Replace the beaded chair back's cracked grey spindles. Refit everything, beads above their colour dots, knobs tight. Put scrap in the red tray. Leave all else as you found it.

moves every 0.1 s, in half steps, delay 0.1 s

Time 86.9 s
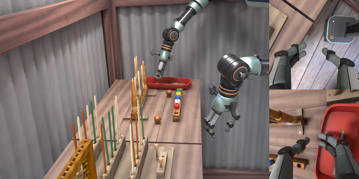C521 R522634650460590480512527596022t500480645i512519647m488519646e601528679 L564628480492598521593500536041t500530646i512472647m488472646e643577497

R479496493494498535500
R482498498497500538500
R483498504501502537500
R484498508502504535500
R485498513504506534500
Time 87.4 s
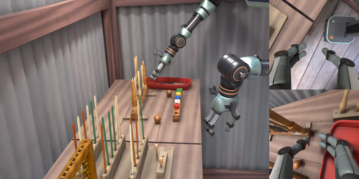C521 R515633650433571476501532595022t500480645i512519647m488519646e610537675 L564628480492598521593500536041t500530646i512472647m488472646e643577497

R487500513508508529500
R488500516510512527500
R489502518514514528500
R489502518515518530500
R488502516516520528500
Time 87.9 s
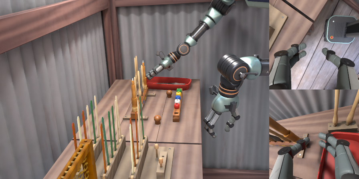C521 R510634655415551489502524597022t500480645i512519647m488519646e617549667 L564628480492598521593500536041t500530646i512472647m488472646e643577497

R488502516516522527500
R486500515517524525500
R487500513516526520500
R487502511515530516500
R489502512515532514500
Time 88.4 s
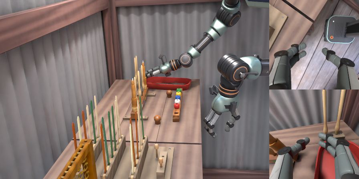C521 R506634660406530516520512597022t500480645i512519647m488519646e618562654 L564628480492598521593500536041t500530646i512472647m488472646e643577497

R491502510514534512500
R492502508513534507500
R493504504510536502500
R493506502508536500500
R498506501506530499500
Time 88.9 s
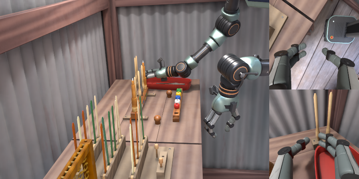C521 R503635663415521548550504587022t500480645i512519647m488519646e611570639 L564628480492598521593500536041t500530646i512472647m488472646e643577497

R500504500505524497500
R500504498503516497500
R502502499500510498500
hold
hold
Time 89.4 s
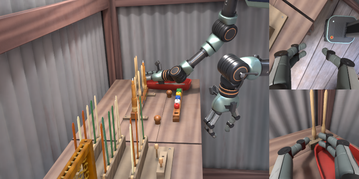C521 R503637663424521562563500578022t500480645i512519647m488519646e607573634 L564628480492598521593500536041t500530646i512472647m488472646e643577497

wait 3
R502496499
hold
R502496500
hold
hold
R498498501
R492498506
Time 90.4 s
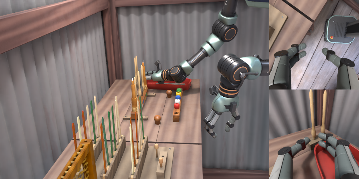C521 R503637663424521562564500577022t500480645i512519647m488519646e607573634 L564628480492598521593500536041t500530646i512472647m488472646e643577497

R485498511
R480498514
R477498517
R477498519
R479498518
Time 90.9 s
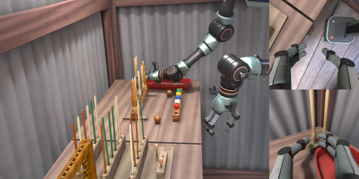C521 R498637667424520562563500577022t500480645i512519647m488519646e601572634 L564628480492598521593500536041t500530646i512472647m488472646e643577497

R485498513
R492498508
R495496505
hold
R502498500
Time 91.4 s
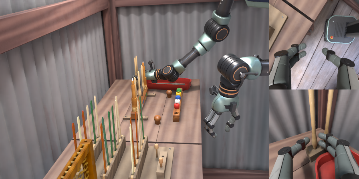C521 R494637670424521562563500577022t500480645i512519647m488519646e597571634 L564628480492598521593500536041t500530646i512472647m488472646e643577497

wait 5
R502498499
hold
hold
Rt500504500i500495500m500497500
Rt500505500i500494500m500496500
Rt500505500i500494500m500496500
Rt500505500i500494499m500496500
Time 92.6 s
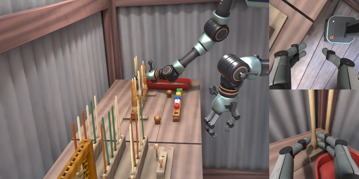C521 R494637670424521562564500577014t500484645i512514647m488516646e597571634 L564628480492598521593500536041t500530646i512472647m488472646e643577497

Rt500505500i500494500m500496500
Rt500501500i500499500m500501500
Rt500507497i500494498m500495498
Rt500514493i500489495m500490496
Rt500519490i500485493m500485494
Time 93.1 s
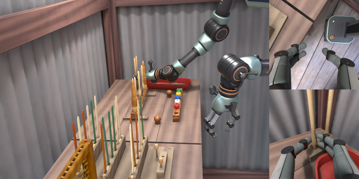C521 R494637670424521562564500577010t500486645i512512647m488514646e597571634 L564628480492598521593500536041t500530646i512472647m488472646e643577497

R502494499
R502490499i500485493
R502484500
R502480500
R502476499
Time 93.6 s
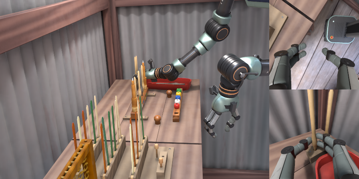C521 R494635670424521562564500577008t500487645i512511647m488514646e598571635 L564628480492598521593500536041t500530646i512472647m488472646e643577497

R502474499
R502472500
R502472500
R502474499
R502478499
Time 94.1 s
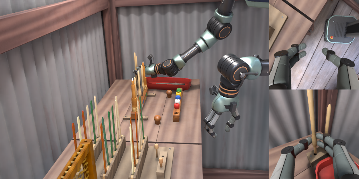C521 R494628670424521562563500577008t500487645i512511646m488514646e603570640 L564628480492598521593500536041t500530646i512472647m488472646e643577497

R502484499
R502488499
hold
hold
hold
R512496493500498500500t500526486i500478489m500479490
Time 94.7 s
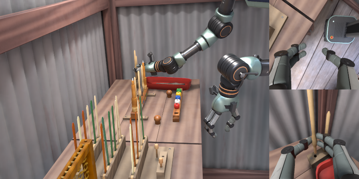C521 R494626670424521562564500577008t500487645i512511646m488514646e604569641 L564628480492598521593500536041t500530646i512472647m488472646e643577497

R523494483500496500500t500530482i500475487m500475488
R541492467502492499500t500530481i500474486
R557488452502488499500
R569486436500484498500
R570486424499482498500
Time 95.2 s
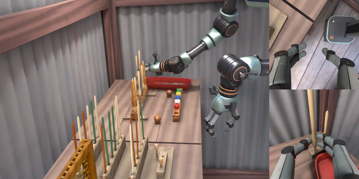C521 R504625662420521557558498582007t500488644i512511646m488513646e617568644 L564628480492598521593500536041t500530646i512472647m488472646e643577497

R560490414499482498500
R547492406498482500500
R530496402498484500500
R517500395499484498500
R502502396499484498500
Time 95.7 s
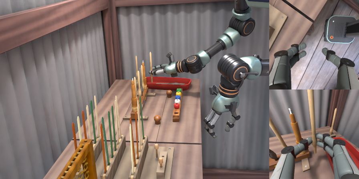C521 R516623637413524543544499590007t500488644i512511646m488513646e633570634 L564628480492598521593500536041t500530646i512472647m488472646e643577497

R492504395498484500500
R484504397498484501500
R479504398500484502500
R477506398500482500500
R473504399498482501500
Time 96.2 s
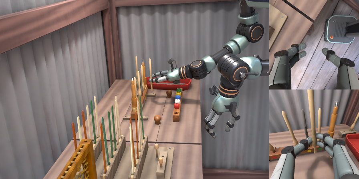C521 R513625608408525530531500595007t500488644i512511646m488513646e632575614 L564628480492598521593500536041t500530646i512472647m488472646e643577497

R472502411498486501500
R468502427498488501500
R466504453498490500500t500529482m500475487
R462504477500494500500
R464504495500496500500
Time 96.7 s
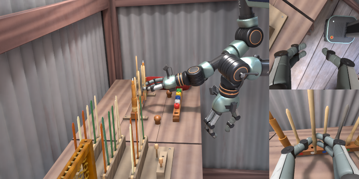C521 R505626588405524520520501598007t500488644i512511646m488513646e626577604 L564628480492597521593500536041t500530646i512472647m488472646e643577497

R470502505
R480502506
R489500504
R495498503
hold
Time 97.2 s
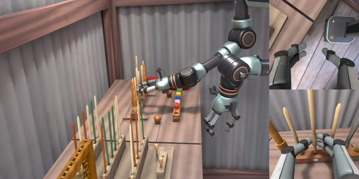C521 R497627588405524518519501598007t500488644i512511646m488513646e619578604 L564628480492597521593500536041t500530646i512472647m488472646e643577497

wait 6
R502500500
R502504500
R502506500
R502510500
R502514500498500500500
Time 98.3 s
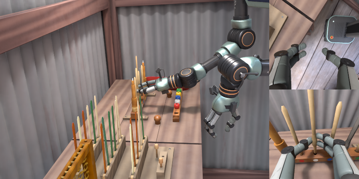C521 R497628588405525518519501598007t500488644i512511646m488513646e618578604 L564628480492597521593500536041t500530646i512472647m488472646e643577497

R504516501
R504520501
R504526501501500496500
R503528503
R503530503
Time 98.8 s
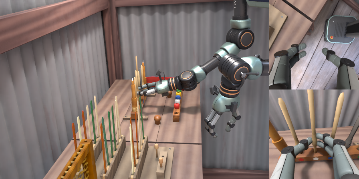C521 R497631588405524518519501598007t500488644i512511646m488513646e616578604 L565628480492597521593500536041t500530646i512472647m488472646e643577497

R503528503
R505522503
R506520501
hold
hold
